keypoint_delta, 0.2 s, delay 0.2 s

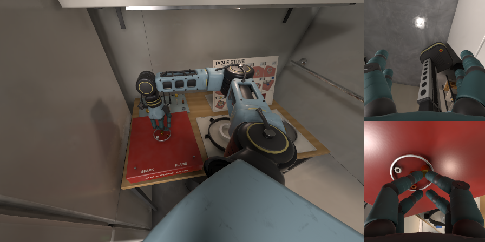R -82 441 371, 17 98 -6, 32 0 95, 3, tips 19 -10 131, 19 10 131, -19 10 131, -19 -10 131. L -376 263 -362, -1 100 -8, -28 7 96, 112, tips 19 66 131, 19 -66 131, -19 -66 131, -19 66 131. Base. Head -50 47. Camera 1395, 0 74 68, 100 0 0

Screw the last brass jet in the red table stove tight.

R503505505458499482495498459t500501500i500504502m500500499r500500500 L500500501500500499500499499 B500500500
